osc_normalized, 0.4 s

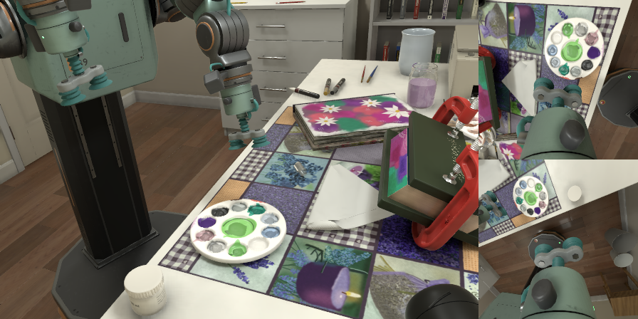R 549 -210 1038, 6 12 -99, 29 -95 -9, 40. L 608 15 886, 30 -6 -95, -91 -31 -27, 40. Camera 1076 -395 1206, -67 56 -48, 67 74 -8

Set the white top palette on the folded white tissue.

[0.000, 0.000, 0.000, 0.000, 0.000, 0.000, -1.00, 0.068, -0.239, -0.225, 0.158, -0.085, -0.407, -1.00]
